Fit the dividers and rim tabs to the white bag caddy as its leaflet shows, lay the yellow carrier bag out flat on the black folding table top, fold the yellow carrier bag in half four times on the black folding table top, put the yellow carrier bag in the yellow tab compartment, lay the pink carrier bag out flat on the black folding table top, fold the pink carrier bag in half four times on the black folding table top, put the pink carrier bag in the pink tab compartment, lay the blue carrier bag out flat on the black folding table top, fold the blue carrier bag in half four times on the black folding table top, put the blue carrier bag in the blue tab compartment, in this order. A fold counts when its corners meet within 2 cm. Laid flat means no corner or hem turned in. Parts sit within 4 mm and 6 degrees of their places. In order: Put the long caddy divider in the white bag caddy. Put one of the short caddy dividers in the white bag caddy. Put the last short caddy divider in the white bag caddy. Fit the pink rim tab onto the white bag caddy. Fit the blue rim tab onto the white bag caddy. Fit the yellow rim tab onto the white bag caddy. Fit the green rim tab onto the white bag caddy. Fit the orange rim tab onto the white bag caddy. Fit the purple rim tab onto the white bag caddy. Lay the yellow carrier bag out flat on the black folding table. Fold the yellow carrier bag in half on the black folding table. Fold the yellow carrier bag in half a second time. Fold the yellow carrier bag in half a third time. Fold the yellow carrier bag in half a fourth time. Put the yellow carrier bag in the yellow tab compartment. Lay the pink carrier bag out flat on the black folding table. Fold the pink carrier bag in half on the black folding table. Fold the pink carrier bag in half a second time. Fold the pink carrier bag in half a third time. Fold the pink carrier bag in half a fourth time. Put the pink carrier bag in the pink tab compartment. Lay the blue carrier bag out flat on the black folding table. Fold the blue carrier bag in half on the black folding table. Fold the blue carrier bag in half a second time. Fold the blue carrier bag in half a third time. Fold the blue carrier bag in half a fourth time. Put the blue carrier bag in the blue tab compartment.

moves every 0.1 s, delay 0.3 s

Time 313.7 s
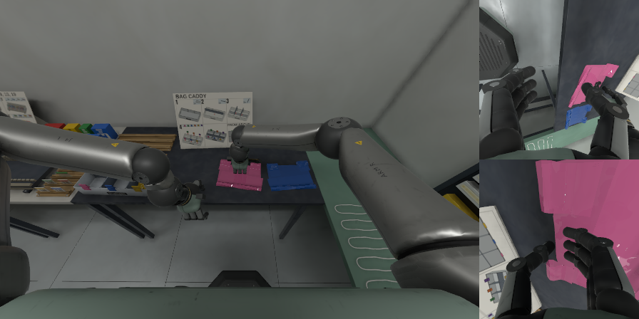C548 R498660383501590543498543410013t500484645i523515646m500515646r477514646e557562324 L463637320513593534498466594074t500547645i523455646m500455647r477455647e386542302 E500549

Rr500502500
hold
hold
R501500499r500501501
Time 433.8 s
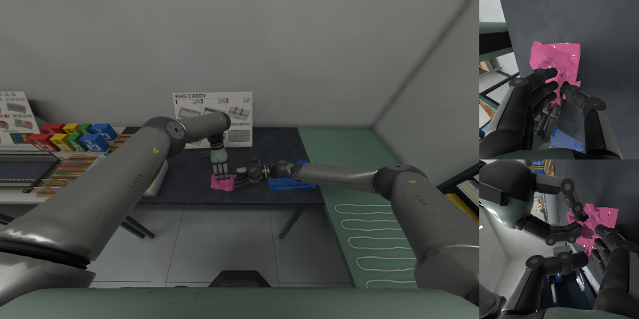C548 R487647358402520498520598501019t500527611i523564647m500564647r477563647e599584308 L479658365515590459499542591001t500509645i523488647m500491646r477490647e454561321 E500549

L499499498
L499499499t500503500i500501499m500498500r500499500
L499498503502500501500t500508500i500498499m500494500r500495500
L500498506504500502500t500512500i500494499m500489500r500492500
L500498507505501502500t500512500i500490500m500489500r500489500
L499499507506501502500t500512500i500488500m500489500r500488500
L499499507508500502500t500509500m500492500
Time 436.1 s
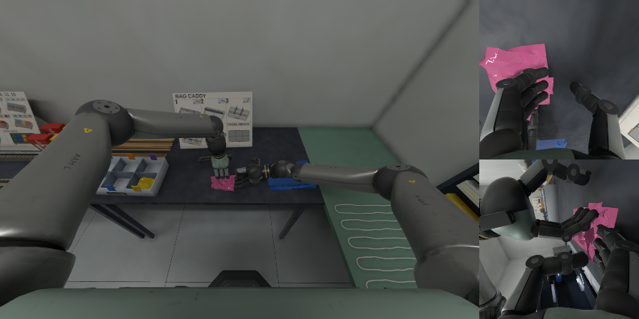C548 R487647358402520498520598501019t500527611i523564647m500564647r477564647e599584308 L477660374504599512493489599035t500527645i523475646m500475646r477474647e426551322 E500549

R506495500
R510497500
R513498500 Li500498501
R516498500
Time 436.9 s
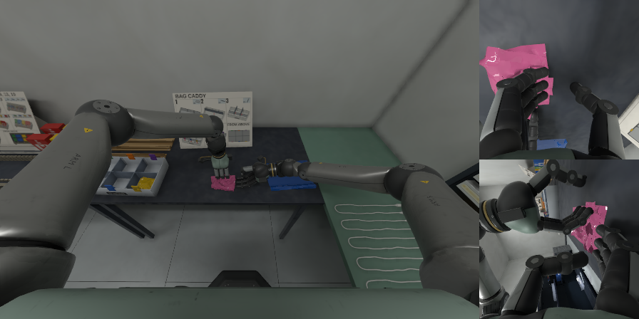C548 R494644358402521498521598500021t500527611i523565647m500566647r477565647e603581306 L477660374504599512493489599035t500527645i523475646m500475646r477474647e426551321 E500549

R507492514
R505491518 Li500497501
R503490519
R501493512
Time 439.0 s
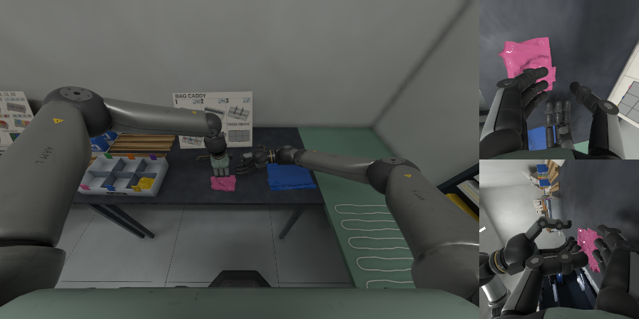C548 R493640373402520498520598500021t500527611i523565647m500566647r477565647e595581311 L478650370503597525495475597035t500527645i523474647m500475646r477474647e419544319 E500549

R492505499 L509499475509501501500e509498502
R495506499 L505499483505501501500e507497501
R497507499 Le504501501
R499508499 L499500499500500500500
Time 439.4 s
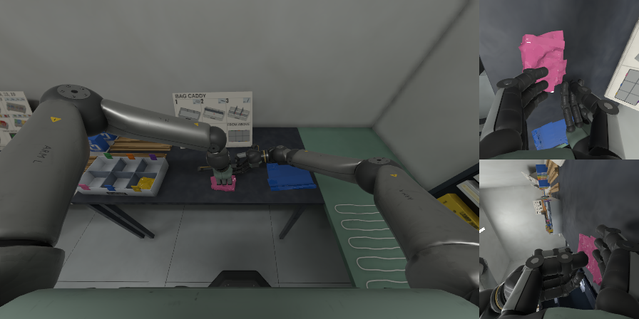C548 R486642375402520498520598500021t500527611i523565647m500566647r477565647e588584313 L482648359501592540497460592035t500527645i523474647m500475646r477474647e419543319 E500549

R499506498
R500503498 L500499499
R500500499
hold
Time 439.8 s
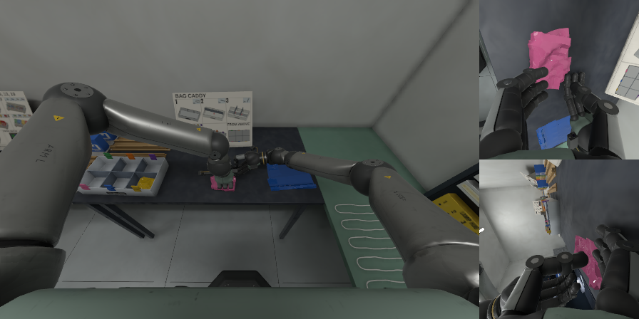C548 R485646375402520498520598500021t500527611i523565647m500566647r477565647e586586313 L483648356501590543498457590035t500527645i523474647m500475646r477474647e420542320 E500549

hold
R500500499i500501500m500502499 L500504500
R500501499i500502500 L500509501
Rm500503499 L500510501
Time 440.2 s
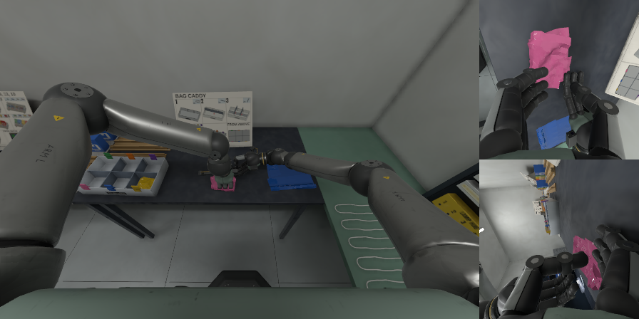C548 R485646375402520498520598500020t500527611i523565647m500565647r477565647e585586313 L483648356501590543498457590035t500527645i523474647m500475646r477474647e420542320 E500549

R500501499i500504499m500504499 L500509500
Ri500505499m500505499 L499508501
Ri500507498m500507499 L499507502500499500500
Ri500508497m500508498 L500507501
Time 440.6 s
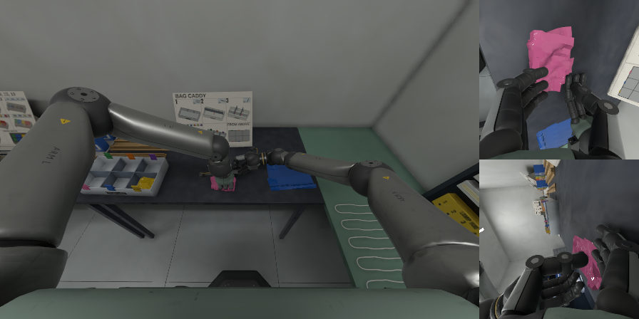C548 R485646375402521498521598500019t500527611i523564647m500565647r477564647e585586313 L484652357501590543498457590035t500527645i523474647m500475646r477474647e421544320 E500549

L500506501500499500500
L500503502500498500500
L500502502500497500500
R500502499i500501500m500500499 L500502503500497500500
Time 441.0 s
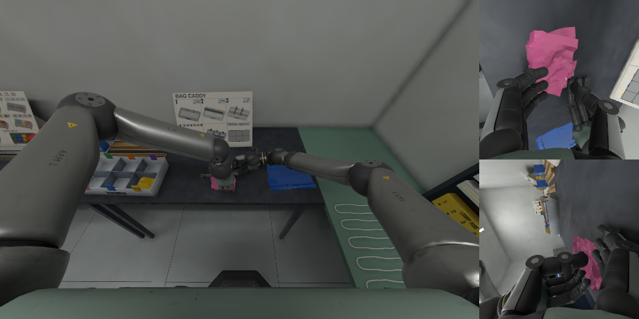C548 R485646376402520498520598500020t500527611i523565647m500565647r477565647e585586313 L483655358501591543497458590035t500527645i523474647m500475646r477474647e422547321 E500549

L499501503501497500500
Rm500501499 L499500503501497500500
Ri500503500m500503499 L499501502500497500500
Ri500505499m500505499 L500501502500496500500
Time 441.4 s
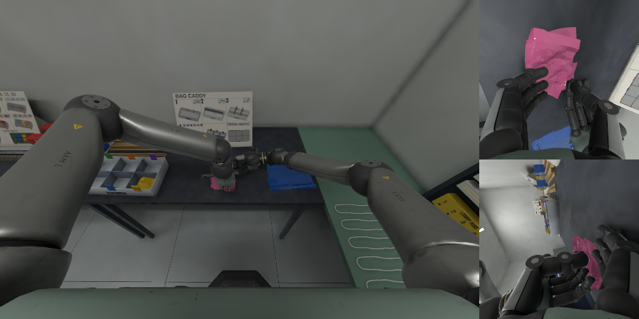C548 R485646376402521498521598500020t500527611i523565647m500565647r477564647e585586313 L483656360499590543493457590035t500527645i523474647m500475646r477474647e423548321 E500549

Ri500507498m500507499 L500500503500496500500
L499500503500496500500
L499500503500496500500
Ri500502499m500502500 L499500503500496500500
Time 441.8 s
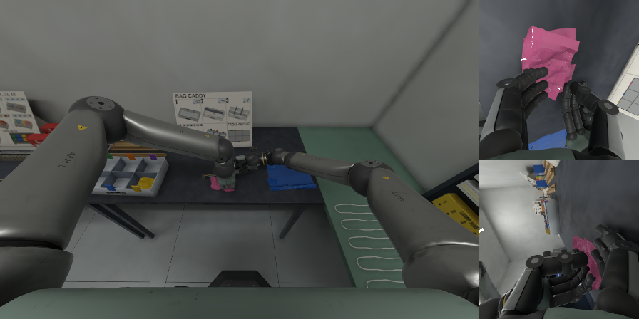C548 R485646376402521498521598500019t500527611i523564647m500564647r477564647e585586313 L483657361496590543489457590035t500527645i523474647m500475646r477474647e425549321 E500549

Ri500503499m500502499 L499499503500496500500
Rm500503499 L499499503500496500500
Ri500505498m500505498 L499499503500496500500
Ri500507497m500506497
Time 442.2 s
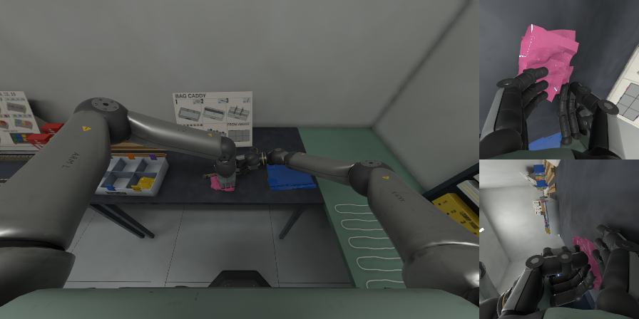C548 R485646376402521498521598500020t500527611i523565647m500565647r477564647e585586313 L483657362494590542484457589035t500527645i523474647m500475646r477474647e426550322 E500549

Ri500508497m500508497
hold
hold
L500492500
L500484500
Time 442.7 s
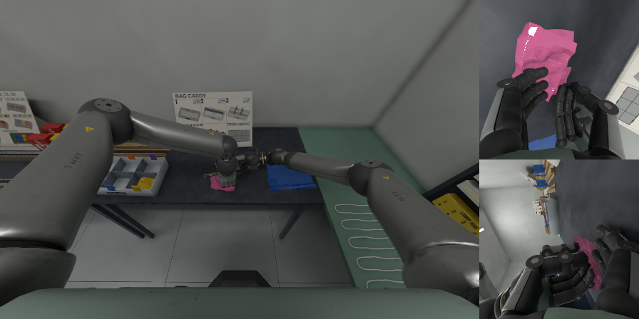C548 R485646376402520498520598501020t500527611i523565646m500565646r477564647e585586313 L483657364492590542479457588035t500527645i523474647m500475646r477474647e428550322 E500549

Ri500501501m500501501 L500484499
L499489497500501500500e498491499
Ri500499502 L500494491500504500500e496494499
Ri500501501m500503500 L501496484500507500500e494496499
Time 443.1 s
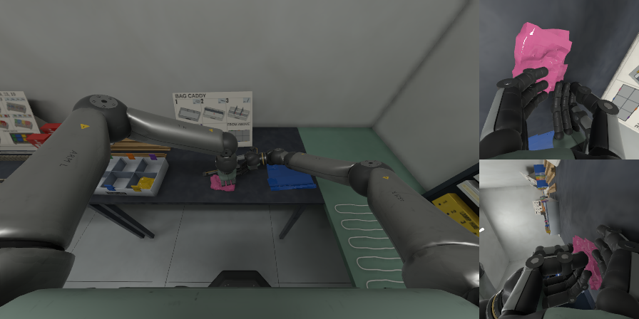C548 R485646376402520498520598501020t500527611i523565646m500565646r477565647e585586313 L483653364492590542479457588035t500527645i523474647m500475646r477474647e427548322 E500549

Ri500503500m500505499 L501498477500508500500e492496498
Ri500506498m500507498 L501498475500508500500
R499501498 L501500480500507500500
L501502486500505500500
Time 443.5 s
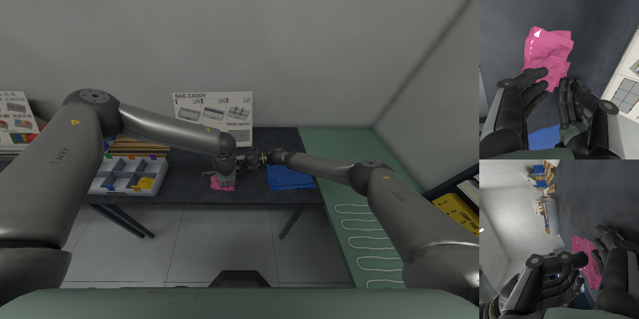C548 R485646376402521498521598500019t500527611i523563648m500564648r477563647e585586313 L483651359495590542486457589035t500527645i523474647m500475646r477474647e425545321 E500549

L501505490500504500500
L500508493500503500500
L500509495500502500500
L500507497500502500500
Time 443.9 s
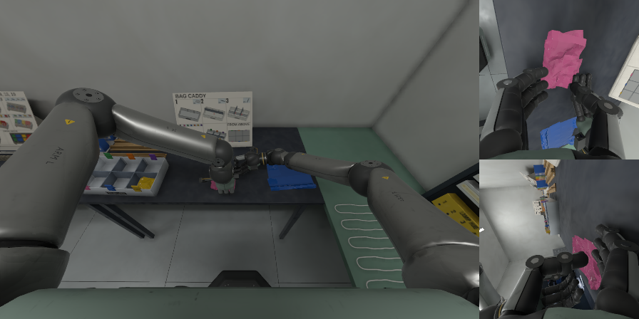C548 R485646376402521498521598501020t500527611i523565648m500565648r477564647e585587313 L484651352499590543494457590035t500527645i523474647m500475646r477474647e423545321 E500549

L500505500
L499503503500499499500
L499502505
L499501506500498500500
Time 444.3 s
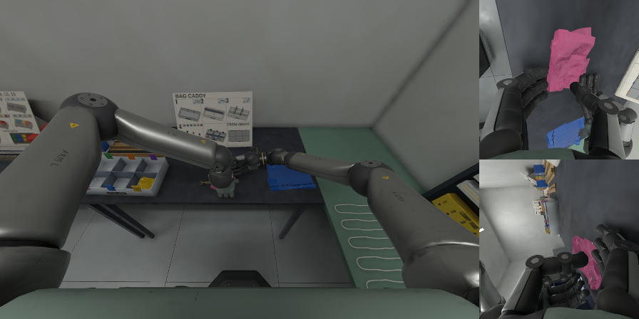C548 R485646376402521498521598501020t500527611i523565648m500565648r477564647e585586313 L484655350500590543498457590035t500527645i523474647m500475646r477474647e422547321 E500549

L499501506500498500500
L500501505500498500500
L499501505500497500500
L499501505500497500500
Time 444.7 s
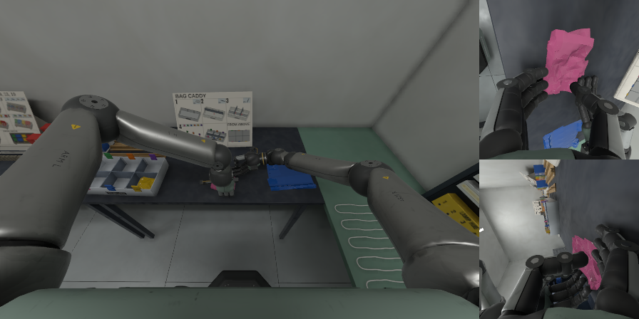C548 R485646376402521498521598501020t500527611i523565648m500565647r477564647e585586313 L484656352500590543495457590035t500527645i523474647m500475646r477474647e422548321 E500549

L499501504500497500500
L500501503500497500500
L500501504501497500500
L499501504501497500500
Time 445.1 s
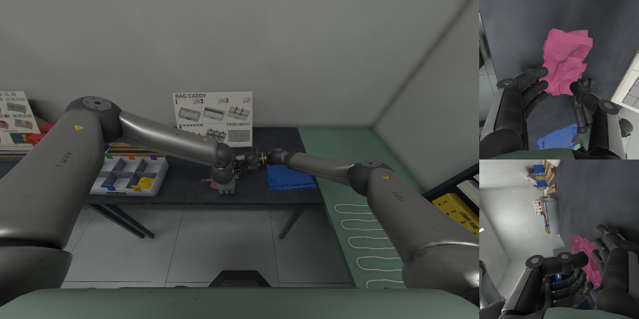C548 R485646376402521498521598501020t500527611i523565648m500565647r477564647e585586313 L484657355498591542492458590035t500527645i523474647m500475646r477474647e423549321 E500549

L499501503500497500500
L499500503500497500500
L499500504500497500500
L499500503500498500500
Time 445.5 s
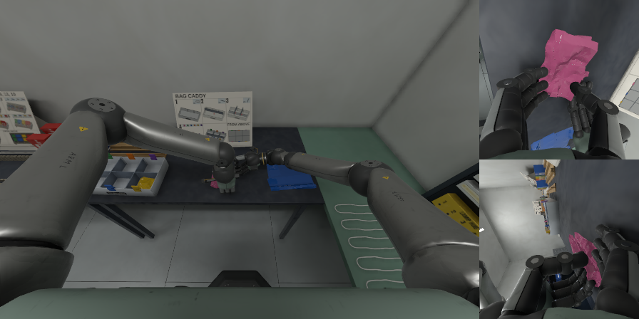C548 R485646376402521498521598501020t500527611i523565648m500565647r477564647e585586313 L483658357496590543488457589035t500527645i523474647m500475646r477474647e425550321 E500549

L500500501
hold
hold
hold
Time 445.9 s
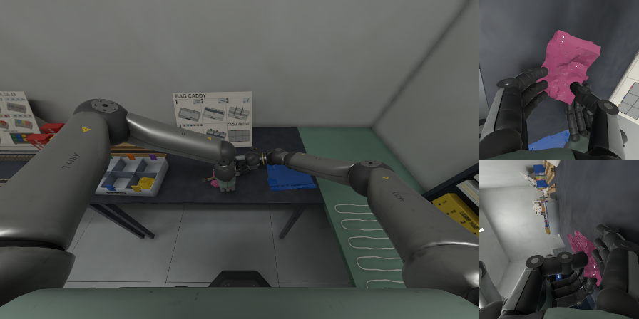C548 R485646376402521498521598501020t500527611i523565648m500565648r477564647e585586313 L483658358495590542484457589035t500527645i523474647m500475646r477474647e426551322 E500549

L499500501496498499500
L498501502491497497500
L497501502489497497500
L497501501490497497500
L499501501490496497500
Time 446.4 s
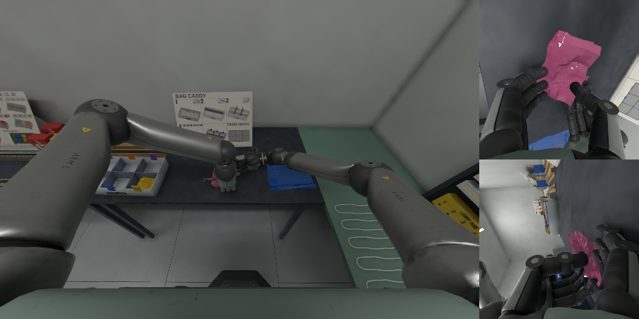C548 R485646376402521498521598501020t500527611i523565648m500565647r477564647e585586313 L483658358495591540483459590035t500527645i523474647m500475646r477474647e426551322 E500549

L498502501489496497500
L498501502490497497500e501500500
L498501502490498496500
L499502501490498496500
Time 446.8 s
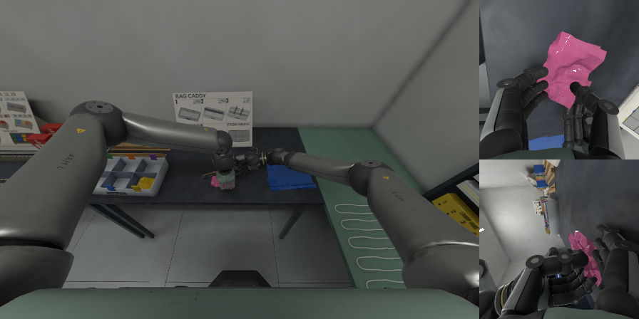C548 R485646376402521498521598501020t500527611i523565648m500565647r477564647e585586313 L483659359497596527478473594035t500527645i523474647m500475646r477474647e423552321 E500549

L499503501490497496500
L499502501491498497500
L498501501491498497500
L498500501491499497500
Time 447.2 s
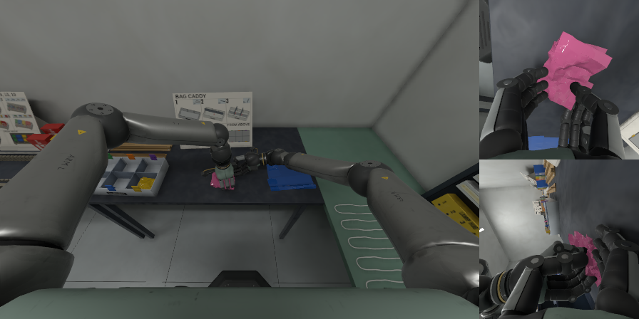C548 R485647376402521498521598501020t500527611i523565647m500565647r477564647e585587313 L482660359502599512472489596035t500527645i523474647m500475646r477474647e423553321 E500549

L499500501491500496500
L499500500492500496500
L499500500492500497500
L499500500492500497500
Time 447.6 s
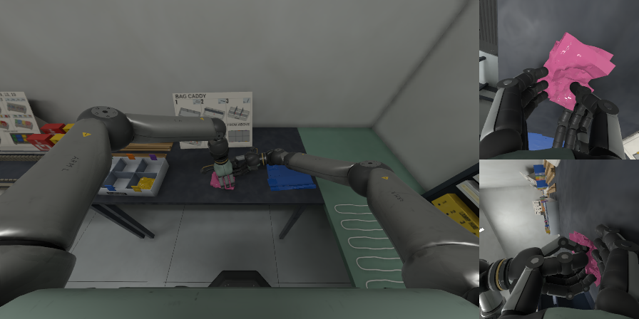C548 R485647376402521498521598501020t500527611i523565647m500565647r477564647e585587313 L482661360507600496469506595035t500527645i523474647m500475646r477474647e425555321 E500549

L499500499492500497500
L499501499495500498500t500501501
Lt500502501
hold
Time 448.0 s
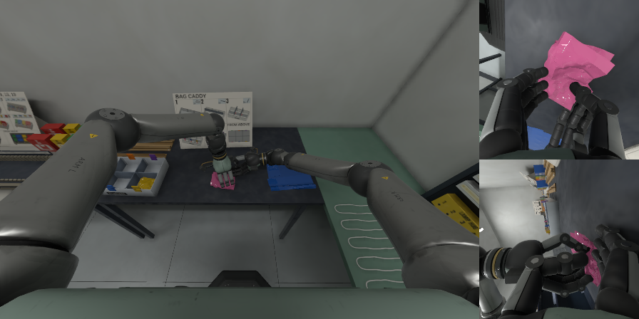C548 R485647376402521498521598501020t500527611i523565647m500565647r477564647e585587313 L482660361512598486470517594034t500526645i523474647m500475646r477474647e427556322 E500549

hold
R500498500
R501495502
R502493504 Lt500503501
R504492504i500498500m500497500 L500502497
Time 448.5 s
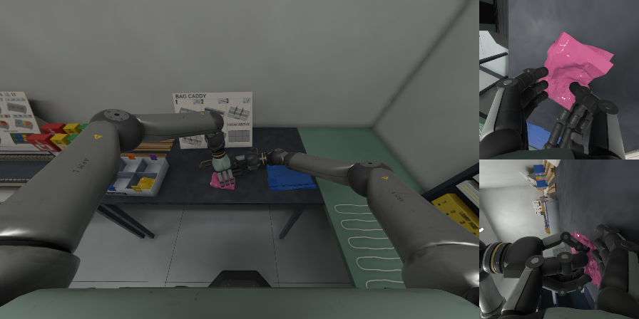C548 R485647376402521498521598501020t500527611i523565647m500565647r477564647e585587313 L481660361515597481470523593034t500526645i523474647m500475646r477474647e429557322 E500549

R510493502m500496500
R511495501
R507497500i500499500m500499500 Lt500503501
hold
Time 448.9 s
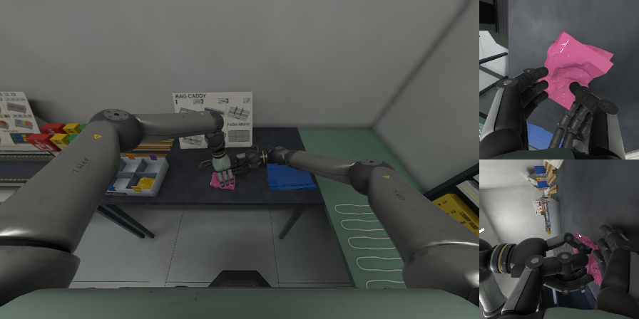C548 R486645377402521498521598500025t500527611i523569646m500570646r477565647e585585313 L482660361515597480470523593034t500526645i523474647m500475646r477474647e429556322 E500549

L499502498t500503501
L499499499500500500500
R500499499 Lt500504501
hold
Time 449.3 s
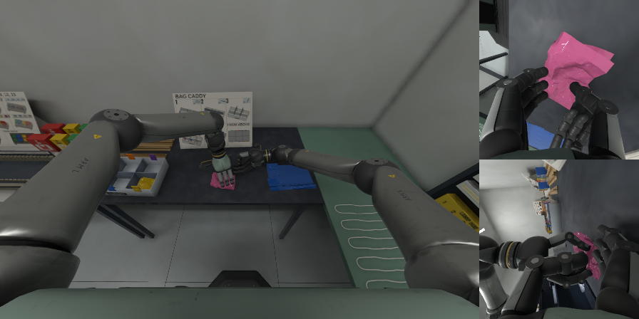C548 R489643378402521498521598500020t500527611i523566647m500565646r477565647e587584313 L482660361514597481470523593034t500527645i523474647m500475646r477474647e429556322 E500549

hold
Lt500502500
hold
R500499499 Lt500501500
R502500500
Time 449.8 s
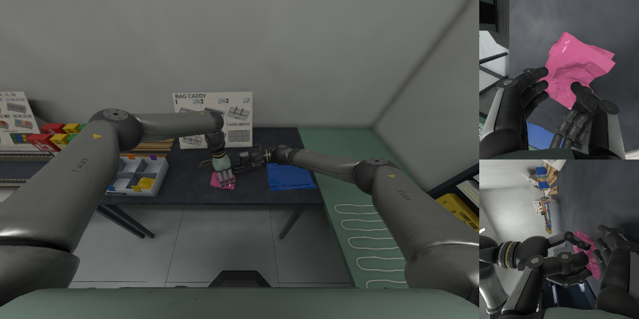C548 R489643378402521498521598500020t500527611i523566647m500566646r477565647e587584313 L481659361514597481470523593036t500528645i523474647m500475646r477474647e429556322 E500549

R508498500
R516496500 Lt500501500
R520494499
R519493497 Lt500501500
R517492492 Lt500501500
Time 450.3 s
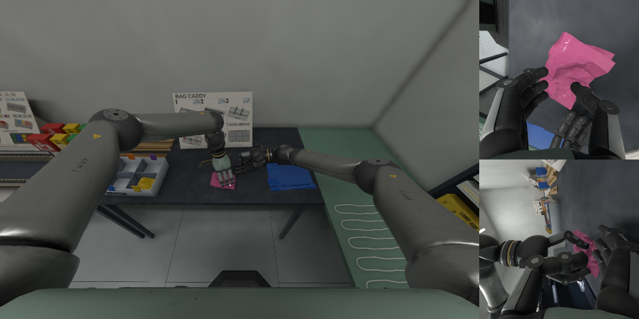C548 R492643378402521498521598500020t500527611i523566647m500566646r477565647e588584312 L482660361514597481470523593036t500528645i523474647m500475646r477474647e429556321 E500549

R516492487 Lt500500501
R517491483 Lt500500501
R517490480 Lt500499500
R518489477 Lt500500499
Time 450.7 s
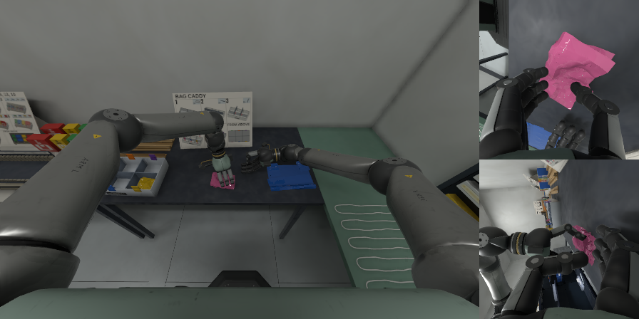C548 R500640376402521498521598500020t500527611i523566647m500566646r477565647e595581310 L481660361514597481470523593036t500528645i523474647m500475646r477474647e428556321 E500549

R517490474
R512492481 Lt500501500
R504496491
R499499498
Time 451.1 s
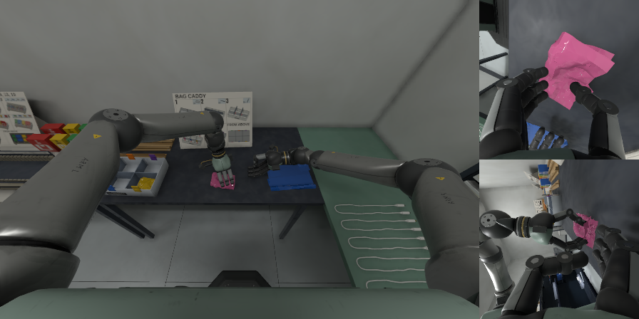C548 R508636367402521499521598500020t500527611i523566647m500566646r477565647e607576305 L481660361514597481470523593035t500527645i523474647m500475646r477474647e428556322 E500549

Lt500499500
hold
hold
L500491498
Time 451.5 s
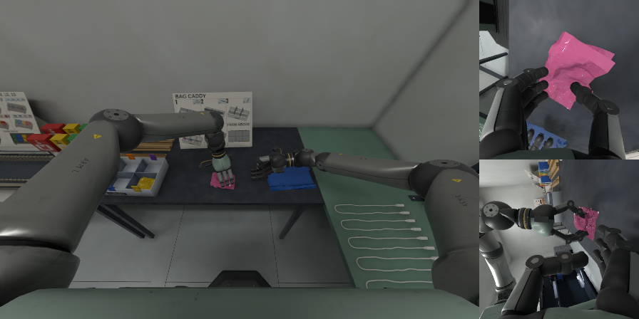C548 R510635364402521498521598500020t500527611i523566647m500566646r477565647e612574303 L481660361514597480470523593035t500528645i523474647m500475646r477474647e429556322 E500549

L500483498
L499481499
L499485499501501500500
L500489501506503502500
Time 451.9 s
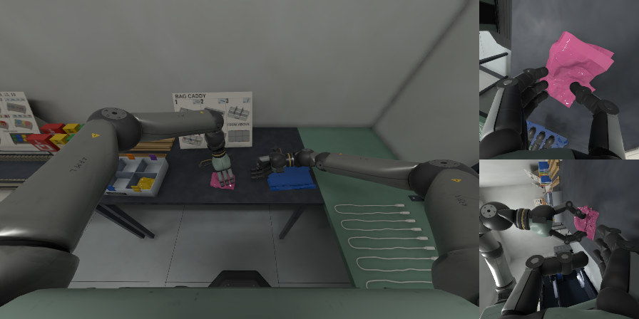C548 R510635364402521498521598500020t500527611i523566647m500566646r477565647e611574303 L482657360514597480470523593035t500527645i523474647m500475646r477474647e428556321 E500549

L501492503511505504500
L501493507514506504500
L502495511515507505500
L502496514515508505500
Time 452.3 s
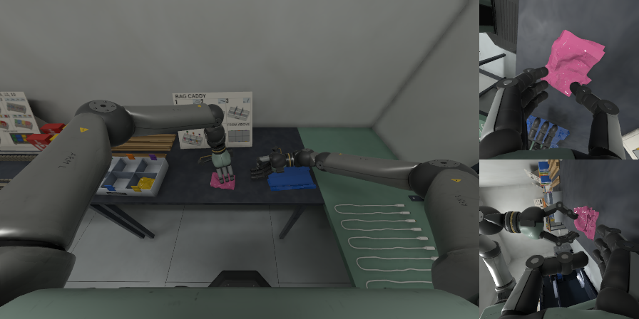C548 R510635364402521498521598500020t500527611i523566647m500566646r477565647e612574303 L482652361512598486472517595035t500527645i523474647m500475646r477474647e426551321 E500549

L503497513515508505500
L502498510514507504500
L501499506511506503500
L500504504507504502500
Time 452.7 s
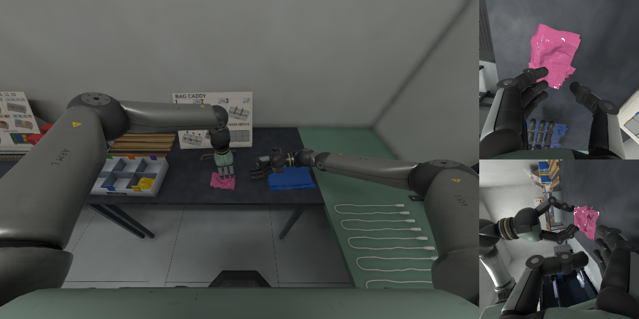C548 R510635364402521498521598500020t500527611i523566647m500566646r477565647e611574303 L482650367504600507483494598035t500527645i523474647m500475646r477474647e425547321 E500549

L499509502502503501500
L500511502500503500500
L500509502
L499508501501502500500
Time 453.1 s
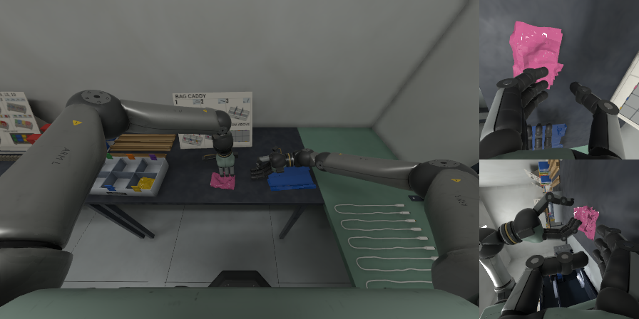C548 R510635364402521498521598501020t500527611i523566647m500566646r477565647e611574303 L483650371500598520491480597035t500527645i523474647m500475646r477474647e426546321 E500549

L500508500
L500507500500502500500
L500507500500502500500
L499506500500502500500
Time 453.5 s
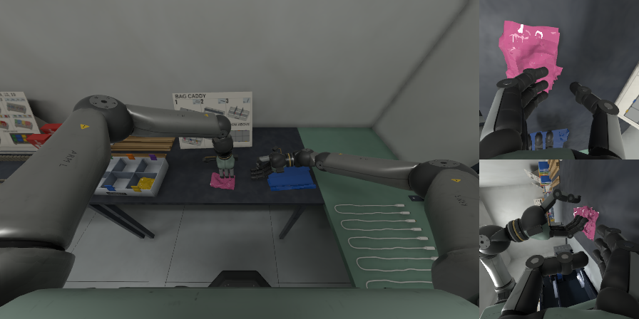C548 R510635364402521498521598500020t500527611i523566647m500566646r477565647e611574303 L483655372501598521494479598035t500527645i523474647m500475646r477474647e427549321 E500549

L499506500
L499503500500501499500
hold
L499499499
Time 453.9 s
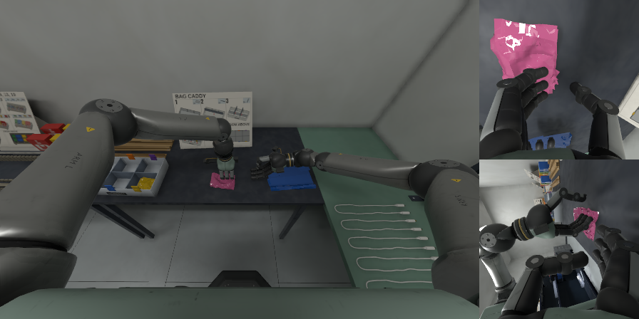C548 R510635364402521498521598500020t500527611i523566647m500566646r477565647e611574303 L483659372501598520497480598035t500527645i523474647m500475646r477474647e428551322 E500549

hold
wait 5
L499489498
L499480498
L499480498500501500500e500485500
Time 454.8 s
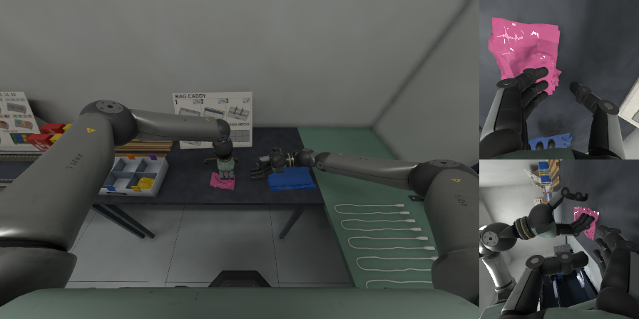C548 R510635364402521498521598500020t500527611i523566647m500566646r477565647e611574303 L483659372502598520498480598035t500527645i523474647m500475646r477474647e428551322 E500549

Re498501501 L496485497500503501500e499488499
L488491493500506501500
L478494488500509501500
L473494487500511501500
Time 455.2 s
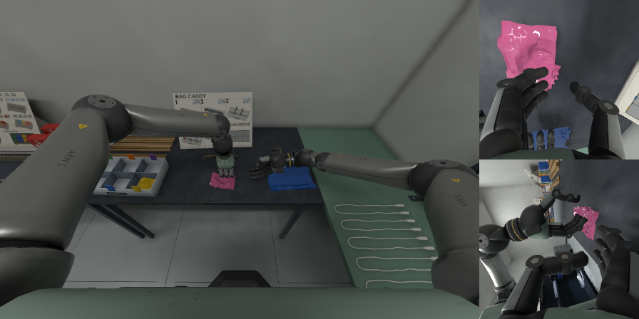C548 R510636364402521498520598500020t500527611i523566647m500566646r477565647e611575303 L483654372502598520498480598035t500527645i523474647m500475646r477474647e426548321 E500549

L474497486500511501500
L485500491500508500500
L494504496500505500500
L499510499500503500500
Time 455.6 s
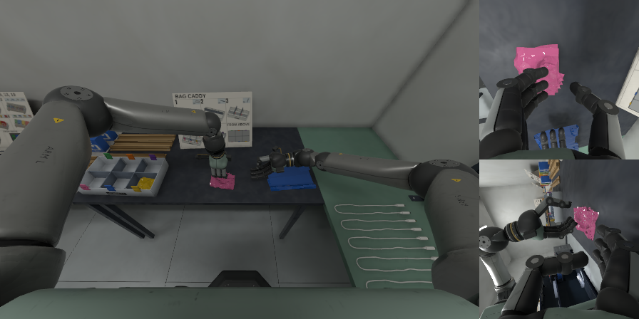C548 R510635364402520498520598501021t500527611i523566647m500566646r477565647e611574303 L477650369503598520509479597035t500527645i523474647m500475646r477474647e417543319 E500549

L500514500500502500500
L500516499500502500500
L500515498500502500500
L500510499500503500500
